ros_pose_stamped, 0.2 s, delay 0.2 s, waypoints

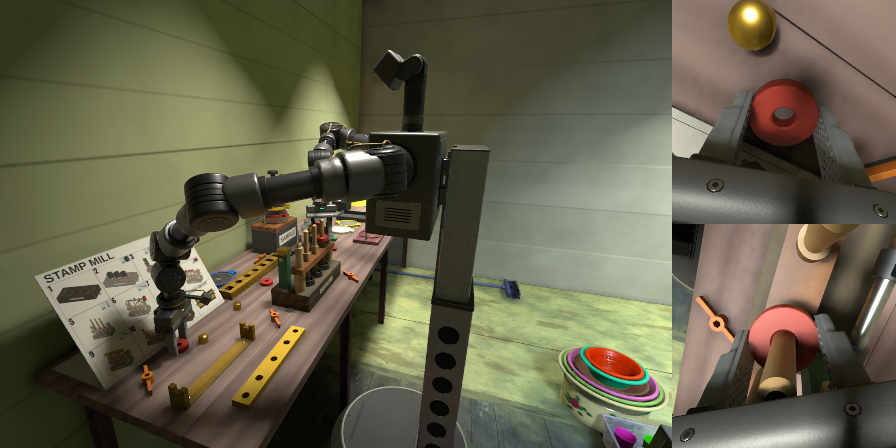R 365 -70 187, -11 18 -98, 86 52 0, 47. L 570 446 14, 0 0 -100, -35 94 0, 47. Base. Camera -98 996 591, 34 -89 -29, -93 -36 1
right_pose: {position: {x: 0.3651, y: -0.0700, z: 0.1867}, orientation: {x: -0.489, y: -0.866, z: -0.054, w: 0.092}}
right_gripper: {position: 0.0473}
left_pose: {position: {x: 0.5696, y: 0.4458, z: 0.0143}, orientation: {x: -0.179, y: 0.984, z: 0.001, w: 0.002}}
left_gripper: {position: 0.0474}
base: {forward: 0.0000, left: 0.0000, turn_left: 0.000}

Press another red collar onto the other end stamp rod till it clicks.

right_pose: {position: {x: 0.3658, y: -0.0706, z: 0.1845}, orientation: {x: -0.486, y: -0.868, z: -0.053, w: 0.089}}
right_gripper: {position: 0.0613}
left_pose: {position: {x: 0.5709, y: 0.4457, z: 0.0135}, orientation: {x: -0.179, y: 0.984, z: 0.002, w: 0.000}}
left_gripper: {position: 0.0362}
